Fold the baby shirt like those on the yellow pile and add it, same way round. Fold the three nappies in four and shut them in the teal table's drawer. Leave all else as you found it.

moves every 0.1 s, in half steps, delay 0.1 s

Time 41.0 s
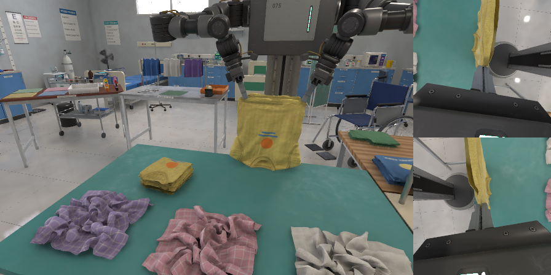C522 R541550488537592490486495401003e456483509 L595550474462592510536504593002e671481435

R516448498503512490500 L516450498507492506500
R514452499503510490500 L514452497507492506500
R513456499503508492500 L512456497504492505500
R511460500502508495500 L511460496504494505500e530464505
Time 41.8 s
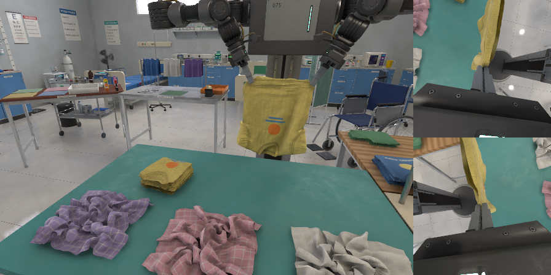C522 R546534488545589488475500403003e455472508 L600534473456589512528501596002e684469437

Re496456500 L504490499
R500494500500502500500
hold
L498500501
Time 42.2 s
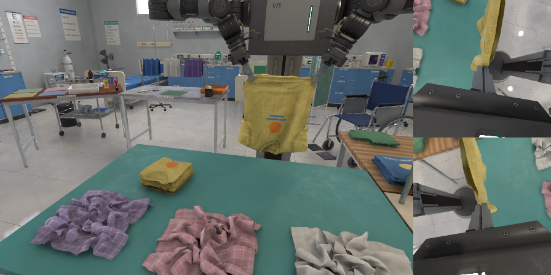C522 R546533488545588488474500404003e455464508 L600533473455588513527500596002e686468437

hold
hold
hold
hold
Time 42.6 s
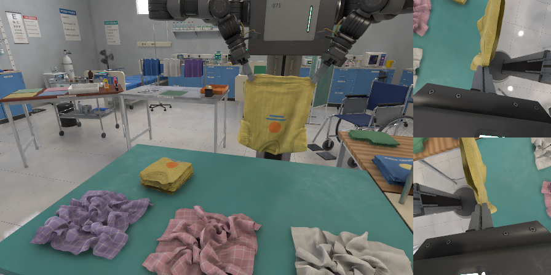C522 R546533487545588488474500404003e455464507 L600533473455588512527500596002e686468437

hold
R500500500
hold
hold
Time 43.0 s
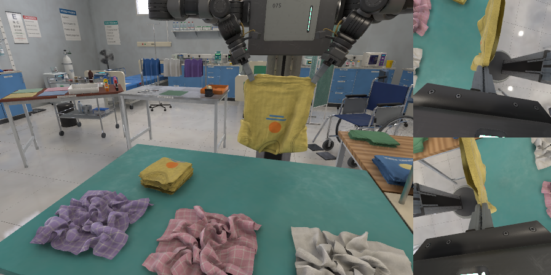C522 R546533487545588488474500404003e455464507 L600533473455588512527500596002e686468437

hold
hold
R501504502e497488499 L501504502500498500500
R501508504e505476496 L501508504
R500514506501502502500 L502514506
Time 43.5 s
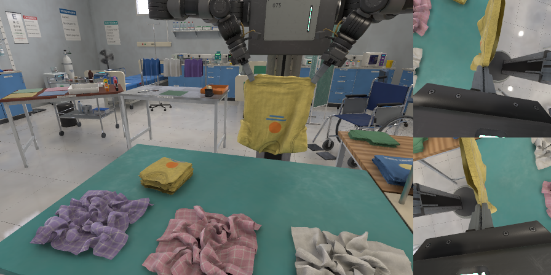C522 R546533488545588488473500404003e455464507 L600533473455588512526500596002e686468437

R500518506 L502520506501498497500
R501518504503502501500 L501518504
R500522504503502501500 L501522504501498497500
R498524501503504501500 L500524500501498497500
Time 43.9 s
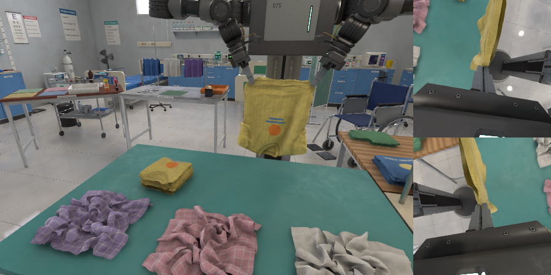C522 R547536488544589488473501404003e456463506 L600536474456589512526499597002e685470437

R498524494501504504500 L500524494500496496500
R497524486501504504500 L497524488500496496500
R495526483501504504500 L497526482500496496500
R494528479503504503500 L496528478500496496500
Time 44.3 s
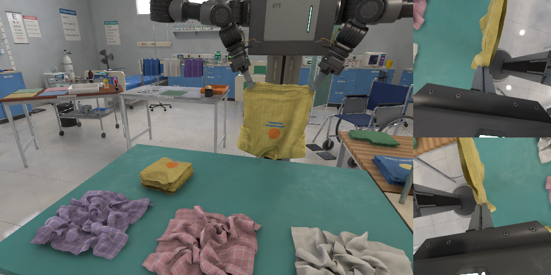C522 R546541487542590488471501404003e457466505 L600541472458590512524498597002e684474437

R492528475503504503500 L494528474500496496500
R492530473504504505500 L492528473500496496500
R492530473504506505500 L493530472500496496500
R492532473504506505500 L494532474500494494500
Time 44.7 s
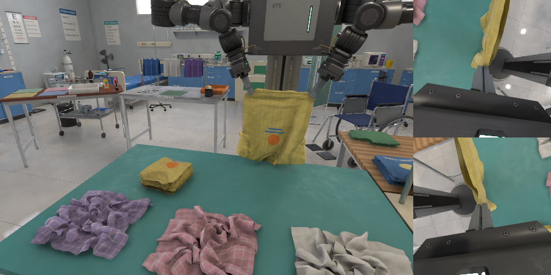C522 R545546483540591489468503405003e458470504 L599546468460591511521497598002e683477437

R493532472501506504500 L493532472500494494500
R491534471502506506500 L493534471500494494500
R490534469502506506500 L492536469500494494500
R489536466502508506500e516512485 L491538467500492494500
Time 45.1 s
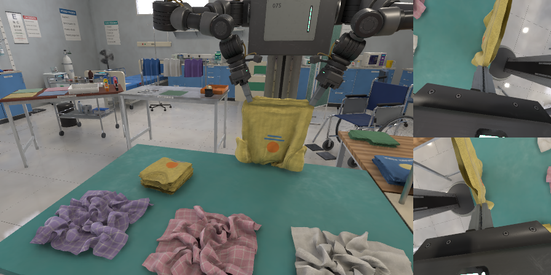C522 R543553477537592490465503406003e460473502 L597553462463592510518496598002e681481437

R491540465502508506500e516516485 L490540463500492494500
R489542461502510506500e518518484 L491540461500490494500
R489542461503510507500e519518482 L491542461498490494500
R488542459503510507500 L488542459498490494500
